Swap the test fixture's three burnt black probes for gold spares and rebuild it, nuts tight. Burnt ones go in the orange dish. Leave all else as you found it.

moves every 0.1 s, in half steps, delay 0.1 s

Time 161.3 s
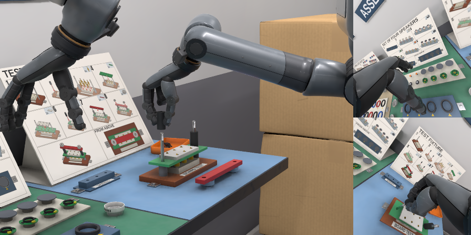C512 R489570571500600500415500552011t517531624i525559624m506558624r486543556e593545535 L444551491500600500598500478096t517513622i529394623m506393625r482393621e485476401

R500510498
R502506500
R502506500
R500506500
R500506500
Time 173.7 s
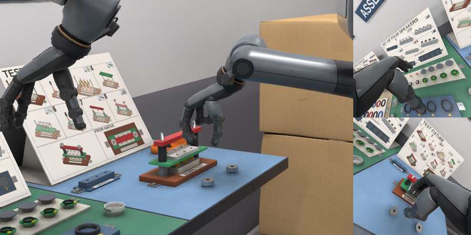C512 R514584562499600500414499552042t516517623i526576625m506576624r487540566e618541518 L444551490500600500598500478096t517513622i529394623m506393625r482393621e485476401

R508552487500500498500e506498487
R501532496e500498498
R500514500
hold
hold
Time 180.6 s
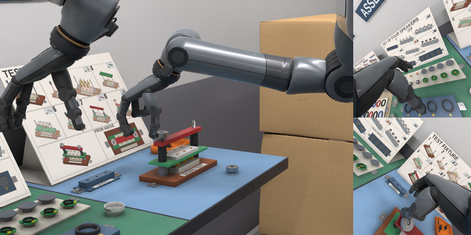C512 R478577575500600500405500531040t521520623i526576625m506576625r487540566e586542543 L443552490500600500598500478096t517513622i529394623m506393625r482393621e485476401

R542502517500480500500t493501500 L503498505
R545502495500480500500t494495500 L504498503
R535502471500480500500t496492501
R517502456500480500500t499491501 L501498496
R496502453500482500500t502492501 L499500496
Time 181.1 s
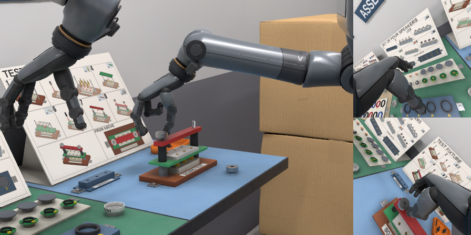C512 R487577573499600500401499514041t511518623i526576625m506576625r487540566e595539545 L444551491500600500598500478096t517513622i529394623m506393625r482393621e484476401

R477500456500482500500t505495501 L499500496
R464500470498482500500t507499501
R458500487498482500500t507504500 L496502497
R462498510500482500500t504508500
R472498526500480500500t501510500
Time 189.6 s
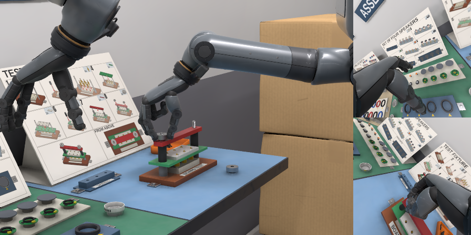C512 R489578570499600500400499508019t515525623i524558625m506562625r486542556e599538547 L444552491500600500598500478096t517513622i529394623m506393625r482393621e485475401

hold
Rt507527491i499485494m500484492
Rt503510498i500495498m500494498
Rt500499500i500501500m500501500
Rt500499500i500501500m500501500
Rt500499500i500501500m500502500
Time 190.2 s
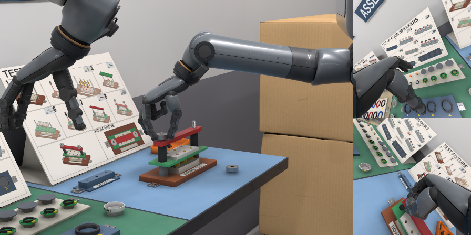C512 R489578570499600500400499509023t515523623i525560625m506564626r486542556e599538546 L444551491500600500598500478096t517513622i529394623m506393625r482393621e485475401

Rt500498500i500502500
Rt501495499i501506499m500506499r500499502
Rt501495500i501513499m500508499r500499505
Rt502498500i501513499m500507499r500499505
Rt501502501i501507500m500503500r500499506
Rt501504500i500501500r500499505
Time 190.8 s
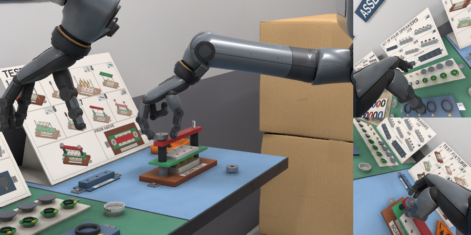C512 R489578570499600500400499509038t516518623i526573624m506572625r487541561e599538546 L444551491500600500598500478096t517513622i529394623m506393625r482393621e485475401

R500492498t500503500i500498500m500499500r500499505
R500482498t500502500
R500474500
R502474500
R513482504500504500500
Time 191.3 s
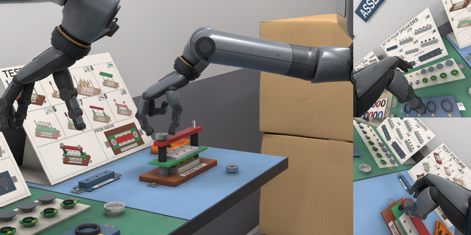C512 R489574570499600500400499509033t517522623i526572624m506572625r487540566e599537548 L444551491500600500598500478096t517513622i529394623m506393625r482393621e485475401

R529492509500510500500t500496500i500503500m500504500
R550496516500516500500i500504500
R569496523500522500500t500496500m500504500
R583498528500526500500
R590500531500528498500
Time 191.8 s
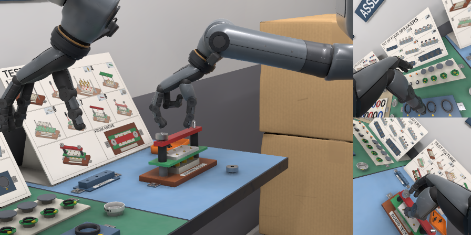C512 R502571574499600500403499523041t517518623i526576624m506576625r487540567e612536542 L444551491500600500598500478096t517513622i529394623m506393625r482393621e485476401

R592508531500528498500
R588516531500528498500
R581534527500526498500
R571552524500522498500
R552564517500516500500
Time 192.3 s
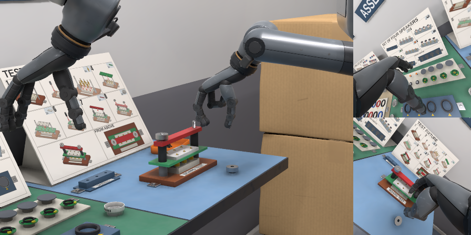C512 R525577583500600500412500547042t517518623i526576624m506576625r487540567e626534529 L444551491500600500598500478096t517513622i529394623m506393625r482393621e485476401

R529568511500510500500
R512556504
R504536501
R500518500
R500504500
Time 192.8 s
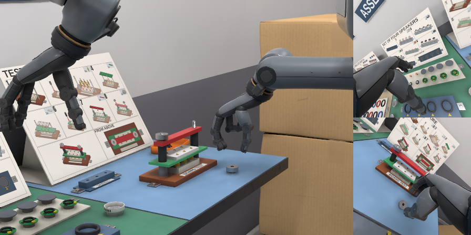C512 R531591585500600500415500553042t517518623i526576624m506576625r487540567e626535524 L444552491500600500598500478096t517513622i529394623m506393625r482393621e485475401

hold
hold
R500510500
R498524500
R498538500
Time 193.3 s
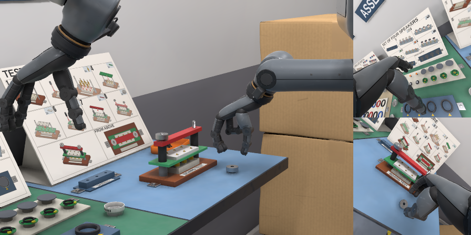C512 R531593585500600500415500553042t517518623i526576624m506576625r487540567e626536524 L444551491500600500598500478096t517513622i529394623m506393625r482393621e485475401

R498546498t500504500i500498500m500497500
R498540498t500506500i500496500m500495500
R498528500m500495500
R500514500t500504500i500496500m500495500
Rt500504500i500496500m500495500
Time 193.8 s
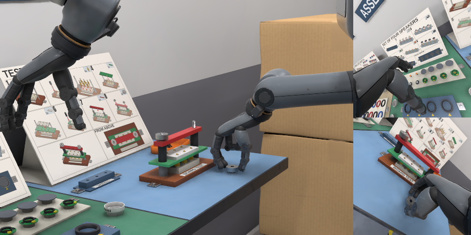C512 R531602585500600500415500553032t517523623i526573624m506571625r487540567e623537523 L444551491500600500598500478096t517513622i529394623m506393625r482393621e485475401

Ri500496500m500495500
Rt500504500i500496500m500495500
Rt500498500i500496500m500495500
Rt500498500i500496500m500499500
Ri500496500
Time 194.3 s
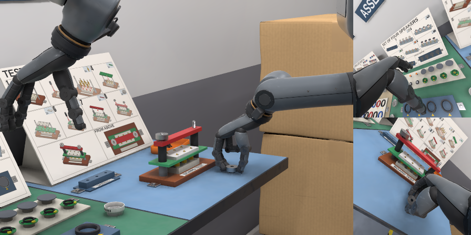C512 R531602584500600500415500553025t517525624i525567624m506566625r487540567e623537523 L444551491500600500598500478096t517513622i529394623m506393625r482393621e485475401

Ri500496500
Rt500502500i500501500m500499500
Rt501506499i500499500m500497499r500500499
R500498500t501507499i500499499m500496499r500500497
R500486500
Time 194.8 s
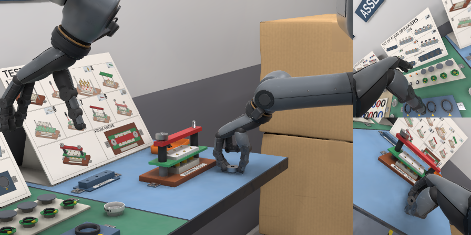C512 R531602584500600500415500553024t517525624i525565625m506565625r487540566e623537523 L444551491500600500598500478096t517513622i529394623m506393625r482393621e485475401

R500470500t500507499i500496499m500495499r500500497
R500446502t500508498m500495498r500500497
R495426503t500509498i500495499r500500497
R491412505t501510498m500494498r500500497
R484408512r500500497
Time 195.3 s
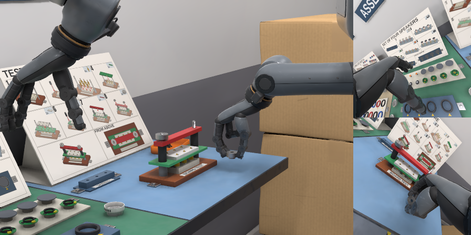C512 R530589585500600500415500553022t517525623i525564624m506564625r487540561e626535526 L444551491500600500598500478096t517513622i529394623m506393625r482393621e485475401

R470414521t501512498i500495499
R458426532t501512497m500493497r500501498
R443452541500498500500r500501498
R433478548i500494498
R436494546r500501499
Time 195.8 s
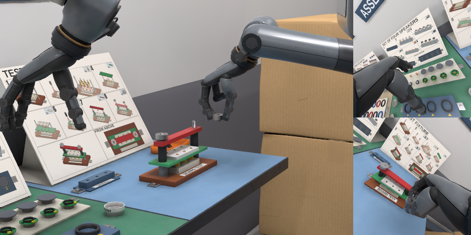C512 R519571593500600500414500552021t517526623i525564624m506564625r487541558e616535540 L444551491500600500598500478096t517513622i529394623m506393625r482393621e485475401

R445500540t501513497r500501499
R463502526r500502499
R482504513
Rt501512497i500496499m500494498
R500500500t500509498m500495498
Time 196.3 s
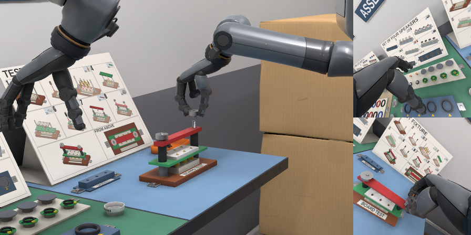C512 R508571601500600500414500552021t517526623i525564624m506564624r486543556e606536546 L444551491500600500598500478096t517513622i529394623m506393625r482393621e485475401

hold
hold
R500502500
R500506502
R502510502
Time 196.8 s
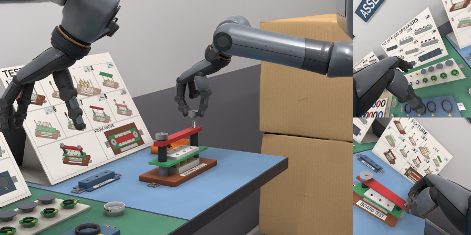C512 R508572601500600500414500552022t516525623i525564624m506564625r486543556e607536546 L444551491500600500598500478096t517513622i529394623m506393625r482393621e485475401

R502510502
R500508500
R500504500
R500504500
R500506500
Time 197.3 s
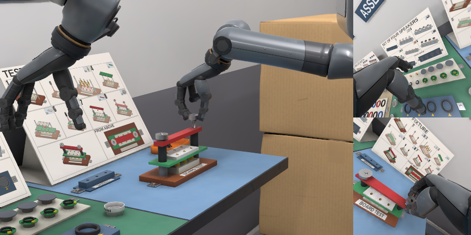C512 R508574602500600500414500552022t516525623i525564624m506564625r486543556e606536546 L444551491500600500598500478096t517513622i529394623m506393625r482393621e485475401

R500508498
R500510498
R500512500
R500510500
hold
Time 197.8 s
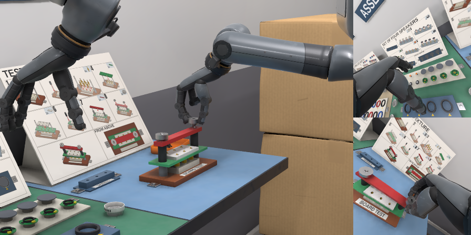C512 R508577601500600500414500552022t516525623i525564624m506564625r486543556e606537545 L444551491500600500598500478096t517513622i529394623m506393625r482393621e485475401

hold
Rt501507499i500498500m500496499
R500500502t500502500i500499500m500499500
R497500504t500499500i500501500m500501500
R495502505t500499500i500501500m500502500
R495502507t500499500i500503500m500503500
R492502509t500499500i500503500m500503500
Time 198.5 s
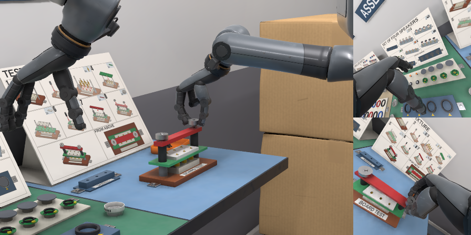C512 R508577602500600500414500552027t516522624i525565624m506565625r486543556e605536546 L444551490500600500598500478096t517513622i529394623m506393625r482393621e485475401

R491502509t500496499i501507500m500508500r500499502
R489500506t500495499i501509500m500509500r500498506
R478500496500492502500m500508500r500497506
R466500486500484502500r500498507
R459500491500482500500t501504500i500502500r500499505
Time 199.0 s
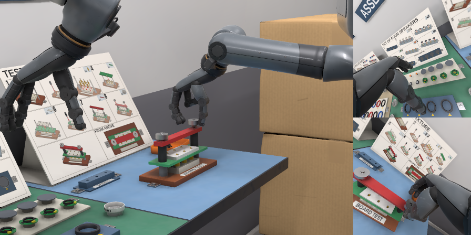C512 R504577602500600500412500548047t516511623i526574624m506575625r487540562e602536548 L444551491500600500598500478096t517513622i529394623m506393625r482393621e485475401

R459498505500482500500t501507500r500500504
R470498523500482500500t500510500
R484500536500480500500t498512500
R508500540502480500500t495510499
R527502531500480502500t494505499
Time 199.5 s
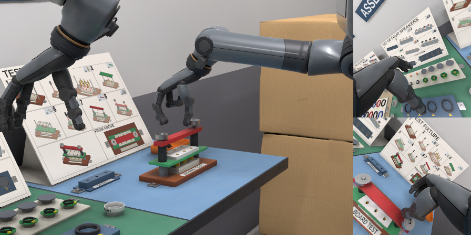C512 R496577605500600500405500533040t521519623i526576624m506576625r487540566e597532555 L443552490500600500598500478096t517513622i529394623m506393625r482393621e485475401

R540502513500482502500t495500500 L504498503
R544500491500482500500t496496500
R531500471500480500500t498494501
R515502458500480500500t500493501
R495502455500482500500t503493501
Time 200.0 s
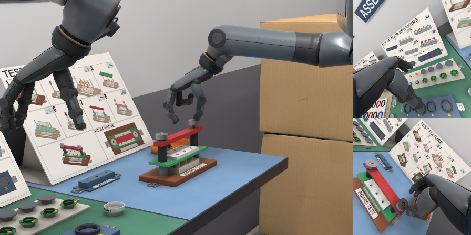C512 R505577605500600500401499516039t511520623i526576624m506576625r487540566e605529556 L444551491500600500598500478096t517513622i529394623m506393625r482393621e484476401

R479500456498482500500t505496501 L499500496
R463498468498482500500t506500501
R454498486500482500500t506505500
R458498507500482500500t504509500
R471498528500480502500t501512500 L498502500
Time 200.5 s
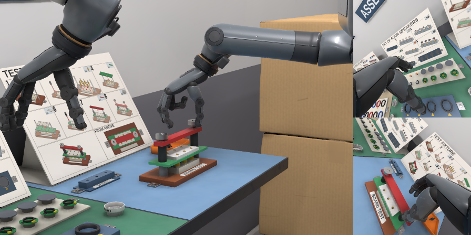C512 R499577597500600500400500499051t520508624i526576624m506576625r487540566e599528559 L444551490499600500598501478096t517513622i529394623m506393625r482393621e485475401

R492500537500480502500t496510500
R514500539500482500500 L501500504
R532500526500482500500t494500499
R543502511500482500500t495496500 L503498505
R544502491500482500500t497492500
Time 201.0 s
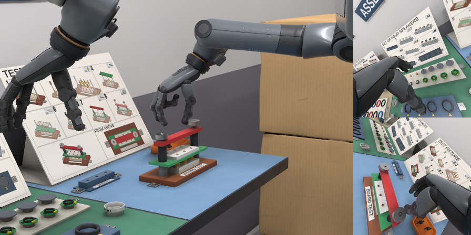C512 R499577604499600500402499481032t517527622i526576624m506576625r487540566e597524563 L443552490500600500598500478096t517513622i529394623m506393625r482393621e485476401

R537502470500482498500t500488501
R520502455500482498500t504488501
R498500449498480500500t507493501 L501498494
R478500458498480500500t507499501
R462498472500482500500 L497502495
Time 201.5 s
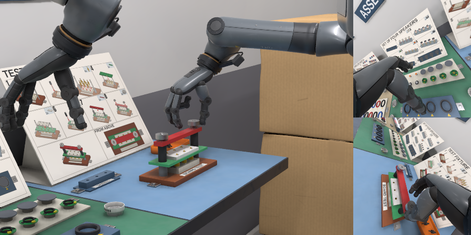C512 R505578596500600500407500464049t515510623i526576624m506576625r487540566e601524562 L444551491499600500598501478096t517513622i529394623m506393625r482393621e484475401

R458500495500482500500t502505500
R463500514500482500500t500508500
R477498531500482502500t496510500
R493500541500480502500t490507500
R518502539500480500500 L499500506
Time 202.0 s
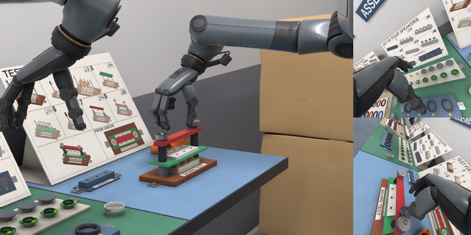C512 R497577597500600499414499449039t523520624i526576624m506576625r487540566e590522566 L444551490500600500598500478096t517513622i529394623m506393625r482393621e485475401

R536504526502480500500t493497500
R548502506500482500500t495494500 L504498503
R549500488500482498500t498492500
R537502470500482498500t503491500
R522502455498482500500t507496500
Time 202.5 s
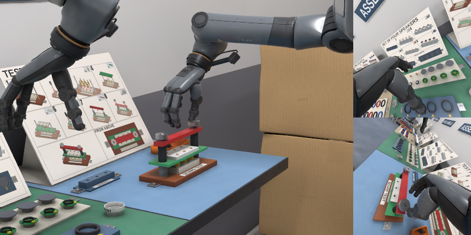C512 R506578600500600500425500434044t509516623i526576624m506576625r487540566e594520567 L443552491500600500598500478096t517513622i529394623m506393625r482393621e484476401

R497500453498482500500t507500501 L501498496
R478498460500482500500t507505501 L499500496
R463500478500482500500t504507500 L497502495
R458500495500480500500t501510500
R463498516500480500500t496510500
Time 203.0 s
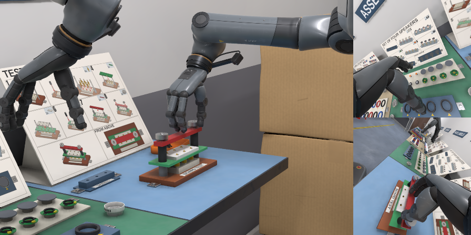C512 R504578591500600500436500423048t525511624i526576624m506576625r487540566e589521567 L444551490499600500597501478096t517513622i529394623m506393625r482393621e484475401

R476500533500480500500t495505500
R500502538500480500500t493501500
R524502536500484500500t495498500 L501500504
R541500523500490500500t495495500
R545500509t498493501 L504496501
